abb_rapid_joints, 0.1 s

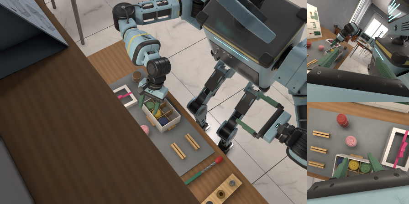R joints 116 36 -87 114 -110 83 63, 518 -113 111, 33 9 -94, 27 -96 0, 58. L joints 47 40 18 128 -50 82 -12, 354 220 309, -1 -100 -7, -94 -2 34, 110. Torso joints 379. Camera 1011 357 1232, -40 -36 -84, -70 71 3
T_ROB_R: MoveAbsJ [116.1,36.4,-87.0,114.2,-109.7,82.8,63.1], vmax, fine, tool0;
T_ROB_R: g_MoveTo 57.7;
T_ROB_L: MoveAbsJ [46.7,39.8,17.6,127.8,-50.3,81.6,-12.3], vmax, fine, tool0;
T_ROB_L: g_MoveTo 110.0;
Set_torso [378.7];

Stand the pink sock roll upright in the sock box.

T_ROB_R: MoveAbsJ [115.6,30.8,-86.9,104.4,-109.3,80.7,56.6], vmax, fine, tool0;
T_ROB_L: MoveAbsJ [46.8,39.8,17.6,127.9,-50.2,81.6,-12.2], vmax, fine, tool0;
